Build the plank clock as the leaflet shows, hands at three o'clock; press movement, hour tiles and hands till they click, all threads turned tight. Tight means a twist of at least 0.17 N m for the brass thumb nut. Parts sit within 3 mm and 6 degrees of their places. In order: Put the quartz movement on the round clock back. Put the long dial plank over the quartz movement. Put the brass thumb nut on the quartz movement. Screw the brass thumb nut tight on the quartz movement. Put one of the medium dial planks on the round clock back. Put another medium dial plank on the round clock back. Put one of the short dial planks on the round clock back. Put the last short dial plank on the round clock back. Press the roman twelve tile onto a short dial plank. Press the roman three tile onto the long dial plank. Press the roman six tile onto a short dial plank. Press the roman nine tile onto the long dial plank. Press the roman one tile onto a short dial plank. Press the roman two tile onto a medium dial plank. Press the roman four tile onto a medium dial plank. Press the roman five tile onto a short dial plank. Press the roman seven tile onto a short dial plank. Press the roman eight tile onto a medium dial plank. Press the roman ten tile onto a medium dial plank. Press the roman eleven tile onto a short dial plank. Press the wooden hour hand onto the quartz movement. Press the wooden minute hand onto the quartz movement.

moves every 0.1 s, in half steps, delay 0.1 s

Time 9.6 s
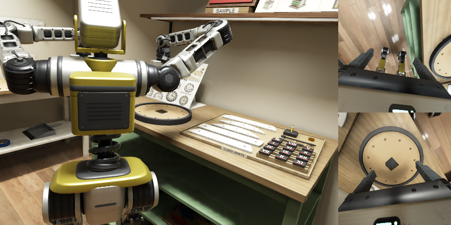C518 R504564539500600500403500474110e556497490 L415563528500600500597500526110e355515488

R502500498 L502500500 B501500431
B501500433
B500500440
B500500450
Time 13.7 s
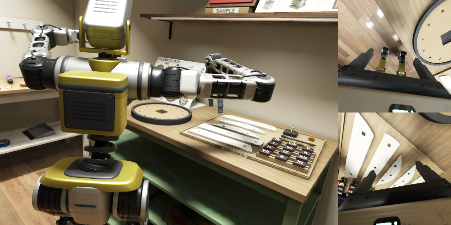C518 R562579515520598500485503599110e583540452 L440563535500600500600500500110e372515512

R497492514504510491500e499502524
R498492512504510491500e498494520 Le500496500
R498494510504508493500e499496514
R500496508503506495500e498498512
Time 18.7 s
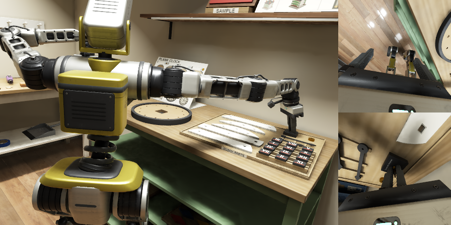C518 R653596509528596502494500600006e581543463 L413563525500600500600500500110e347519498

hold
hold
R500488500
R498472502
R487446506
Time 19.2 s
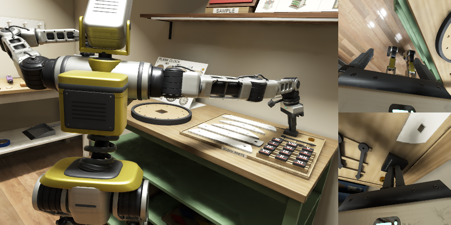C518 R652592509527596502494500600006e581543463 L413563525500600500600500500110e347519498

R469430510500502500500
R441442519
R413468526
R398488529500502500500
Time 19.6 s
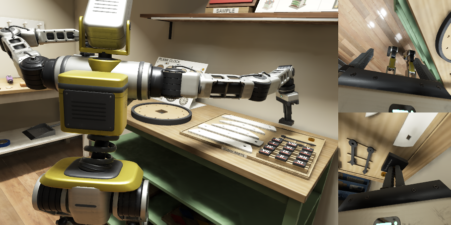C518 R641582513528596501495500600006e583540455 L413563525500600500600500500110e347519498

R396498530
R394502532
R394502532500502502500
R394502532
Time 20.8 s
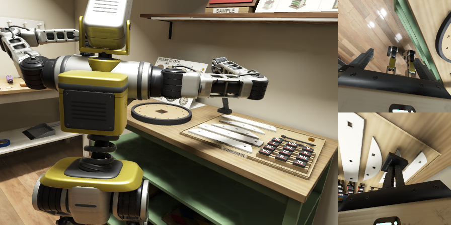C518 R570582534528596501499500600006e581541465 L413563525500600500600500500110e347519498

R396500532
R396500532
R396500532500502500500e466498577
R394500532e463490576
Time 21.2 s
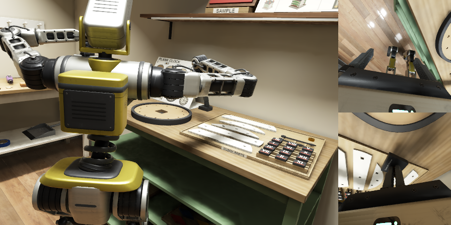C518 R548582540528596500500500600006e575542481 L413563525500600500600500500110e347519498

R394500532e455474573 Le500500500
R396500532500502502500e449464572
R398500533e444454566
R396500532e436458565
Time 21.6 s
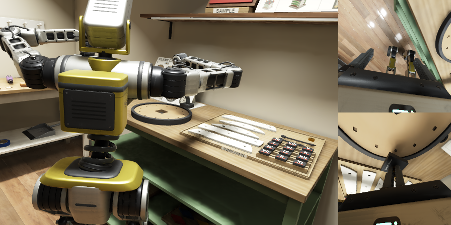C518 R528582546528596499501500600006e564534496 L413563525500600500600500500110e347519498

R396500532500502500500e428468563
R398504531e426472557 L500500500
R409514527
R435530520
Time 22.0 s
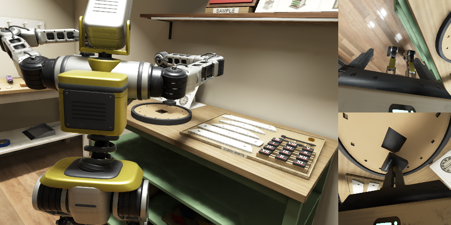C518 R507583553528596499502501600006e548529509 L413563525500600500600500500110e347519498

R461544513
R483540505
R494526501
R500512500
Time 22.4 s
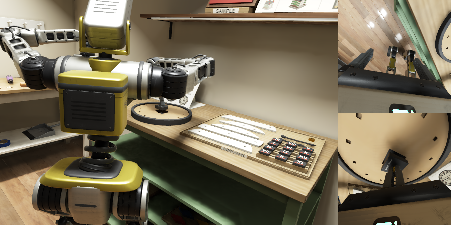C518 R501591555528596499502500600006e544533512 L413563525500600500600500500110e347519498

hold
hold
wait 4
R500508500
R500518500
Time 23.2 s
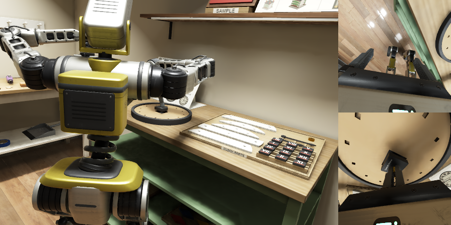C518 R501592554528596499502500600006e544533512 L413563525500600500600500500110e347519498

R500522500
R500518500
hold
hold
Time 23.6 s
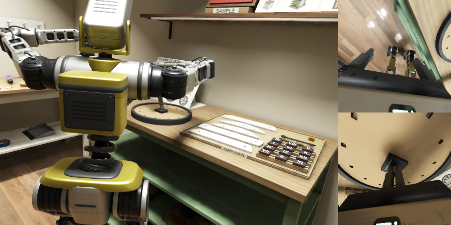C518 R501595554528596499502500600006e544535512 L413563525500600500600500500110e347519498

hold
R500508500
R500516500
R500522500
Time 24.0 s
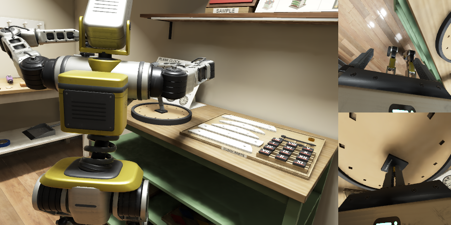C518 R501597554528596499502500600006e544536512 L413563525500600500600500500110e347519498

R500524500
R500530500
R500534500
R500534500
hold
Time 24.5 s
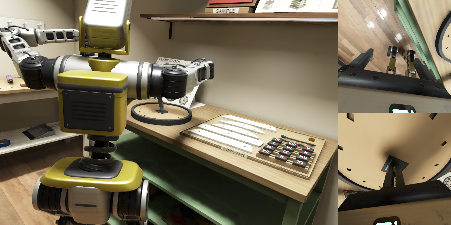C518 R501597554528596500502500600006e543536512 L413563524500600500600500500110e347519498

R500526500
R500518500
R500510500
R500504500
hold
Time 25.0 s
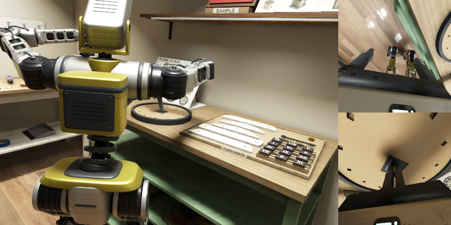C518 R501597554528596500502500600006e544536512 L413563525500600500600500500110e347519498

hold
R500500500
R500498500
hold
R500496500
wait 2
R500496500500500500528
hold
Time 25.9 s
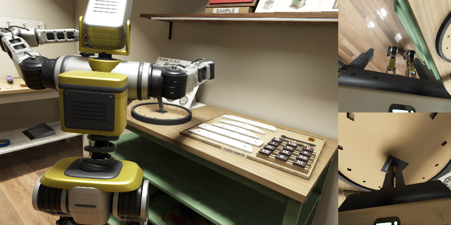C518 R501597554528596500502500600011e544536512 L413563525500600500600500500110e347519498

hold
hold
R500496500
R500482500
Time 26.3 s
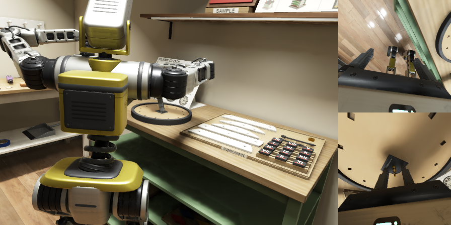C518 R501596554528596500502500600034e544536512 L413563525500600500600500500110e347519498

R500460498
R505436495500502502500
R525436478499506504536
R554462454501514506500
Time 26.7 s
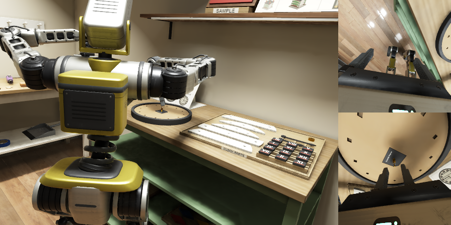C518 R503585552526596499504500600055e547531510 L413563525500600500600500500110e347519498

R576488435500520508500
R583498431500520508500
R581500430500520508500
R581502430500522508500
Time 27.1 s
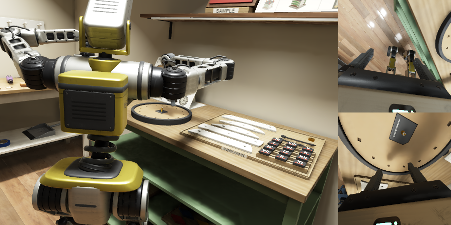C518 R522583536519598497520500598070e565532495 L413563525500600500600500500110e347519498

R581502430500522508500
R581502432500520508500
R581500432503520507500
R581500432503522507500
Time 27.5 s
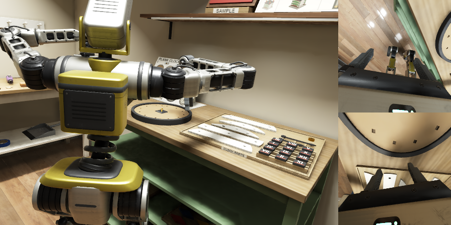C518 R540584522513599496535499594070e578536472 L413563525500600500600500500110e347519498

R581500432502522509500
R581500432502520509500
R583502431503520507500
R583500433503520507500
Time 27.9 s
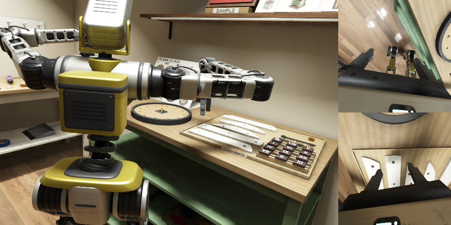C518 R555584509506600497547500588070e583541447 L413563525500600500600500500110e347519498

R580500434503520507500e490530398
R576502435503520507500e483534409
R566510446503518505500
R549524461504512503500
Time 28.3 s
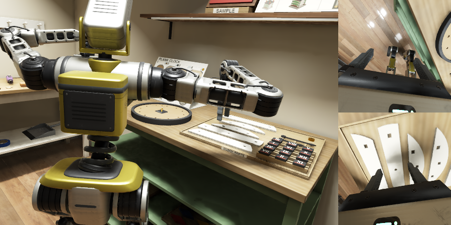C518 R571585496501600500560500580070e580547427 L413563525500600500600500500110e347519498

R529532475502508502500
R514526489
R505516497
R500508500
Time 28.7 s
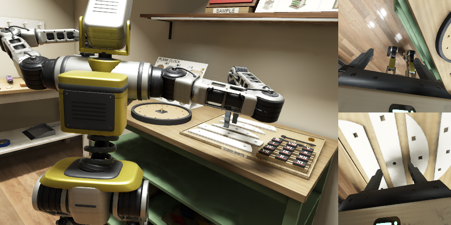C518 R575590492500600500562500578070e578548421 L413563525500600500600500500110e347519498

hold
hold
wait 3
R500510500
R500524500
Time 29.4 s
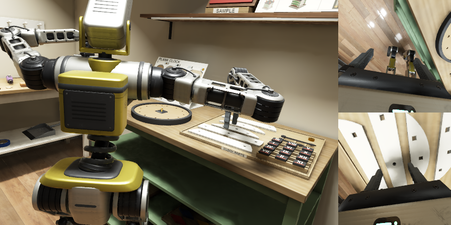C518 R575590492500600500562500578070e578548421 L413563525500600500600500500110e347519498

R498536500
R498540500
R500534500e498506498
R500522500
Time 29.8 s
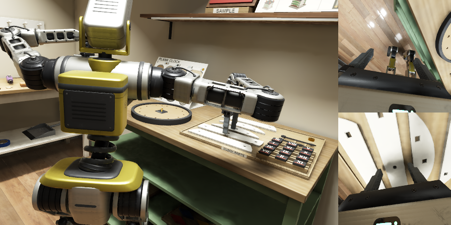C518 R575598492500600500562500578070e578548420 L413563525500600500600500500110e347519498

R500510500
hold
hold
R500500500500500500460
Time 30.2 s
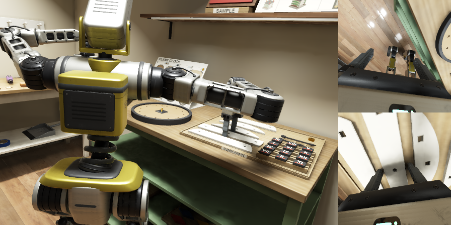C518 R575600492500600500562500578070e578548420 L413563525500600500600500500110e347519498

R500500500500500500460
R500500500500500500460
R500500500500500500490
R500500500500500500490
R500500500500500500490
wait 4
R500486500
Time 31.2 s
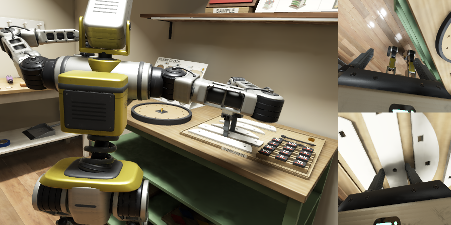C518 R575600492500600500562500578056e578548420 L413563525500600500600500500110e347519498

R498468502
R487444512
R473428523
R447442542498502500500
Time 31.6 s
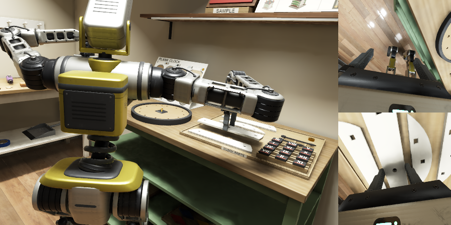C518 R572589495500600500562500578056e579547424 L413563525500600500600500500110e347519498

R424470563
R414490573500502500500
R414498573502502500500
R413500570502504500500
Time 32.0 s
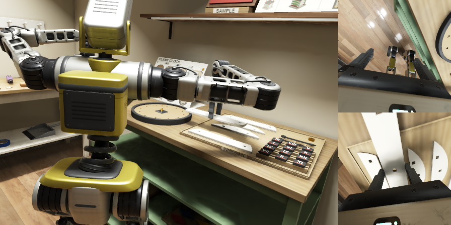C518 R555585509501600500564500577056e583542444 L413563525500600500600500500110e347519498

R412500572
R414500575500502502500e484472611
R414500573500502502500e477470608
R412498572e467472606
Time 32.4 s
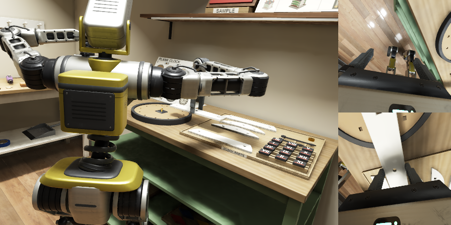C518 R537585524500600499566500576056e580536468 L413563525500600500600500500110e347519498

R412500572502502500500
R414498573502504500500
R414500573
R415500571500502500500
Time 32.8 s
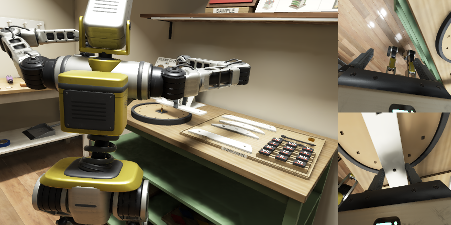C518 R515585542500600500567500574056e569532490 L413563525500600500600500500110e347519498

R419500568500502500500
R431498558502502500500
R446500546502502500500
R468506530
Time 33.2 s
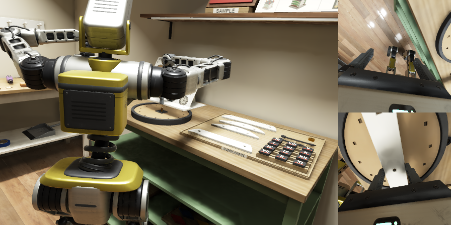C518 R503585552501600500568500573056e555531504 L413563525500600500600500500110e347519498

R485512515
R495508505
Re500492498
R500500500
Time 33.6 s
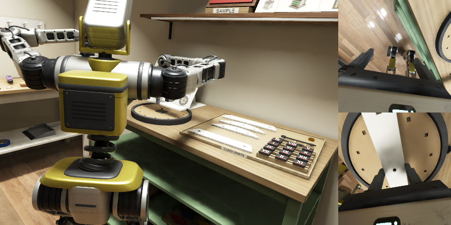C518 R500587554500600500568500573056e553531506 L413564525500600500600500500110e347519498

hold
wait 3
R500508500
R500516500
R500524500
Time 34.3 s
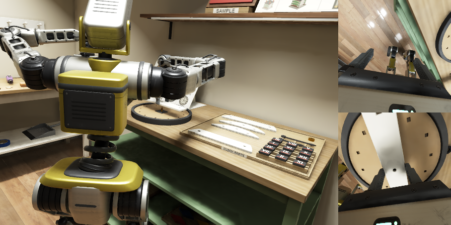C518 R500588554500600500568500573056e553532506 L413563525500600500600500500110e347519498

R500528500
R500532500
R500530500
R500524498
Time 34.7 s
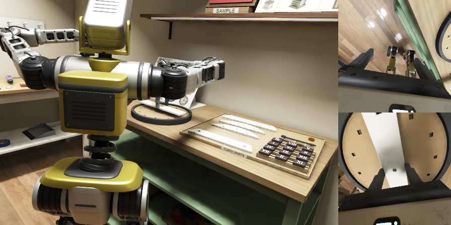C518 R500594555500600500568500573056e553535506 L413563525500600500600500500110e347519498

R500516500
R502508500
hold
R500502500500502500500
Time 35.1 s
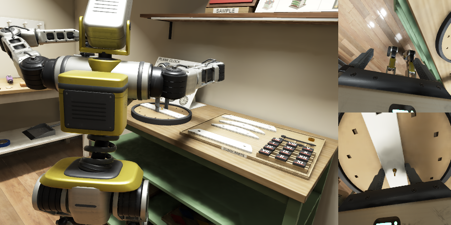C518 R500597554500600500568500573056e553535506 L413563525500600500600500500110e347519498

hold
hold
R500502500500500500510
R500502500500500500507
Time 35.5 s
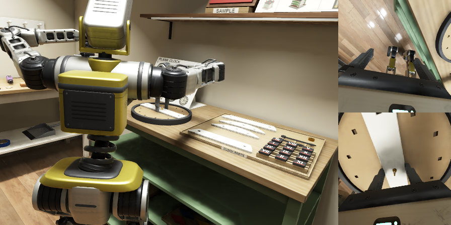C518 R500597554500600500569500572056e553536506 L413563525500600500600500500110e347519498

hold
hold
R500496500
R500486500
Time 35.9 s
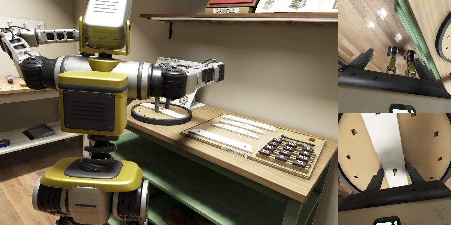C518 R500597554500600500569500572063e553536506 L413563525500600500600500500110e347519498

R502470498
R515448495498498500500
R533436488498496498479
R566454476495492495500
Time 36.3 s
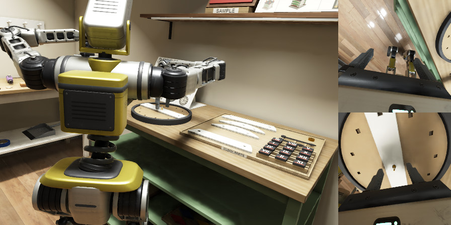C518 R503589554500600500568500573063e556532504 L413563525500600500600500500110e347519498

R595484464493490493500
R608500458493488493500
R608502458493488493500
R608500458492488490500e547500438
